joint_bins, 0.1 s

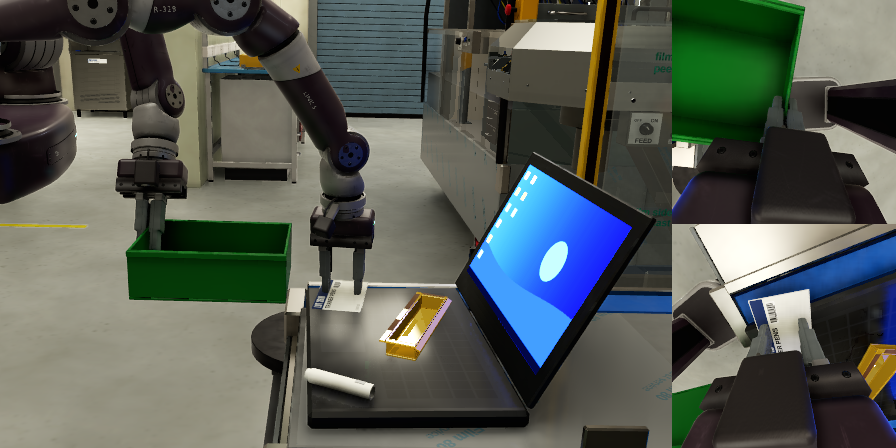R joints -12 73 1 72 10 31 -65, 555 -62 811, 4 10 -99, 94 -35 0, 40. L joints -35 0 75 90 84 26 -148, 259 -66 894, -9 -46 -88, -98 20 0, 8. Torso joints 756. Camera 311 -1056 1206, 22 94 -28, 98 -22 2

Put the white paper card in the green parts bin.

125 130 127 125 127 130 132 108 128 128 128 128 128 128 128 16 128
